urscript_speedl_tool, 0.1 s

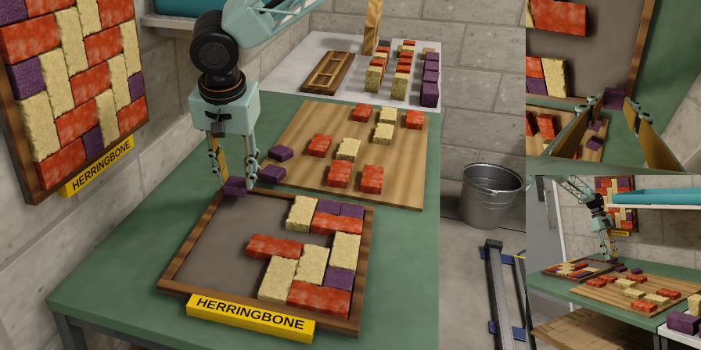R -56 539 882, 7 96 26, -96 0 27, 51. Base. Camera 622, 0 52 85, 100 -1 0

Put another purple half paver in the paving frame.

speedl(in_tool([0.000, 0.001, 0.018, 0.00, 0.00, 0.00]), a=5)
rq_move(198)
set_base([0.000, 0.000, 0.00])
